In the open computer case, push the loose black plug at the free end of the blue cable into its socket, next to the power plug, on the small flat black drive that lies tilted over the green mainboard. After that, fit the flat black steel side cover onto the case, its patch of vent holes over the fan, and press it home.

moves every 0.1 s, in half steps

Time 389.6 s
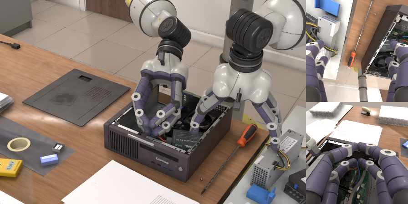C534 R501707531479550416403500525000t529492735i529512736m471514736r471488736e479660713 L562701519504599515404500529202t530615734i529385734m471384735r471615735e642629589

hold
hold
hold
hold
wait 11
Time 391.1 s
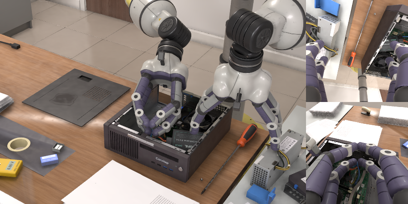C534 R501707531479550416403500525000t529492735i529512736m471514736r471488736e479660713 L562701519504599515404500529202t530615734i529385734m471384735r471615735e642629589

hold
hold
hold
hold
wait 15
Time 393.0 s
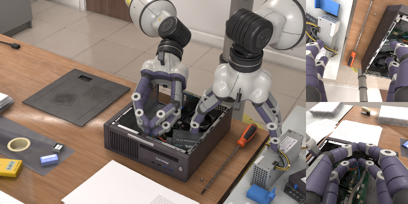C534 R501707531479550416403500525000t529492735i529512736m471514736r471488736e479660713 L562701519504599515404500529202t530615734i529385734m471384735r471615735e642629589

hold
hold
hold
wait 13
R497500497506502498500
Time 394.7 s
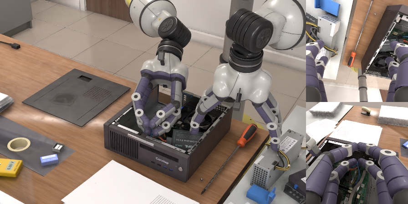C534 R501707531479550416403500525000t529492735i529512736m471514736r471488736e479660713 L562701519504599515404500529202t530615734i529385734m471384735r471615735e642629589

R495500494510500497500t500513494
R498498494509500498500t500507495i500487493m500486493r500515492
Rt500495498i500500497m500498497r500501496
Rt500488499i500509499m500507498r500492498
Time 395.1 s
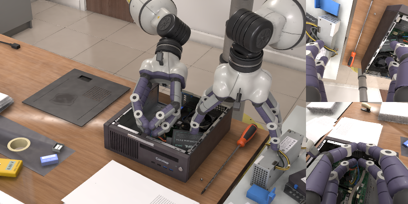C534 R501707531479555419403500525000t529490734i529511734m471514735r471487735e481657711 L562701519504599515404500529202t530615734i529385734m471384735r471615735e642629589

Rt500488500i500511500m500508499r500491499
Rt500492501i500509501m500509501r500491501
Rm500504501r500496501
Rm500501500r500499500
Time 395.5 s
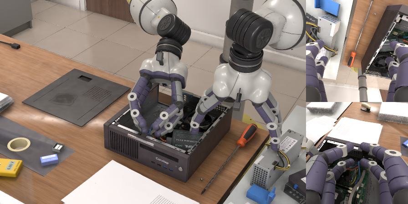C534 R501707531479555419403500525017t529478735i529521735m471522734r471478735e481657711 L562701519504599515404500529202t530615734i529385734m471384735r471615735e642629589

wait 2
R498498501
R494492502
R490484501503500500500
R488474502504500499500
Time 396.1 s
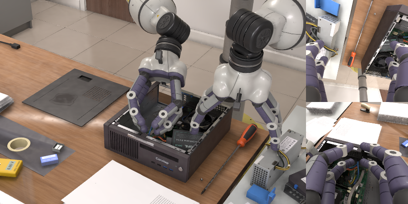C534 R500706531479555419403500525018t529478735i529522735m471522734r471478734e481656711 L562701519504599515404500529202t530615734i529385734m471384735r471615735e642629589

R491468502504500499500
R494478502e492480496
R498492501502500499500
hold
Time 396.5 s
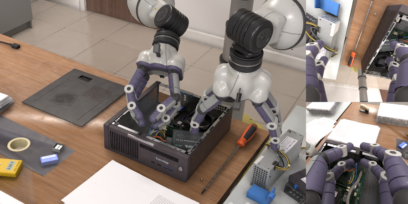C534 R499701531479557420403500525018t529478735i529522735m471522734r471478734e479653710 L562701519504599515404500529202t530615734i529385734m471384735r471615735e642629589

R499500498
R499502498
R502512499
R503522497
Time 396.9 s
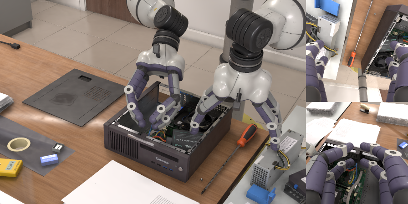C534 R499702531480557421403500525018t529478735i529522735m471522734r471478734e479653710 L562701519504599515404500529202t530615734i529385734m471384735r471615735e642629589

R502524496
R502520496
R502518499500500500500
R502516499
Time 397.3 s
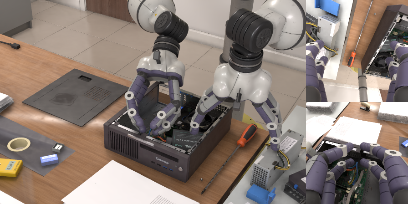C534 R499707530479557421403500525018t529478735i529522735m471522734r471478734e481656710 L562701519504599515404500529202t530615734i529385734m471384735r471615735e642629589

R499510498
hold
hold
Rt500506500i500495500m500496500r500505500
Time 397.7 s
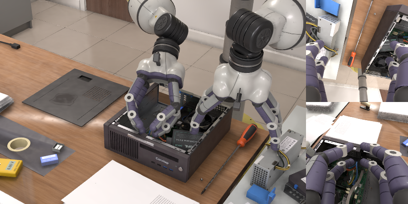C534 R499708530479557421403500525018t529478735i529522735m471522734r471478734e482656710 L562701519504599515404500529202t530615734i529385734m471384735r471615735e642629589

hold
Rt500506500i500495500m500496500r500505500
Rt500506500i500495500m500496500r500505500
Rt500505500i500495500m500496500r500505500
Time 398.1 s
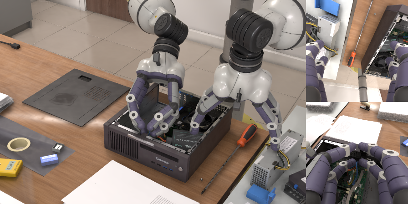C534 R499708530479557421403500525002t529487735i529515735m471517734r471485735e482656710 L562701519504599515404500529202t530615734i529385734m471384735r471615735e642629589

Rt500506500i500495500m500496500r500505500
Rt500506500i500494500m500496500r500505500
Rt500506500i500494500m500495500r500505500
Ri500493499r500506499
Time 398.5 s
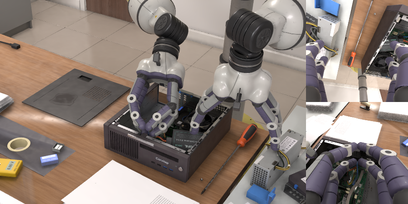C534 R499708530479557421403500525000t529491736i529513737m471515736r471487736e482656710 L562701519504599515404500529202t530615734i529385734m471384735r471615735e642629589

Ri500492499m500493500r500508499
Rt500506498i500493497m500495498r500506498
Rt500510496i500487494m500489495r500512495
Rt500514493i500481491m500483492r500518491
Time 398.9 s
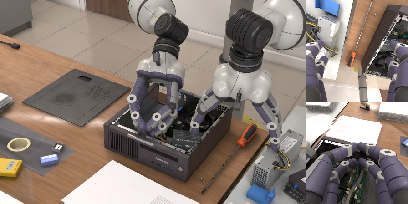C534 R499708530479557421403500525000t529492736i529512736m471515736r471488736e482656710 L562701519504599515404500529202t530615734i529385734m471384735r471615735e642629589

Rt500515493i500478490m500479491r500521490
R500502500498500501500t500515493i500478490
R500504500496500501500
R500506500496500501500
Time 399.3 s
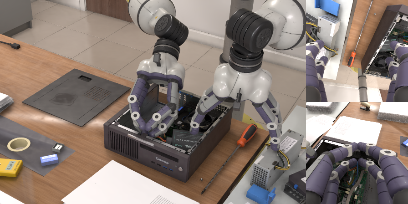C534 R499708530479556420403500525000t529492736i529512736m471515736r471488736e482657710 L562701519504599515404500529202t530615734i529385734m471384735r471615735e642629589

R500506500496500501500
R503504500496500501500
R501504502496500501500
R503502500
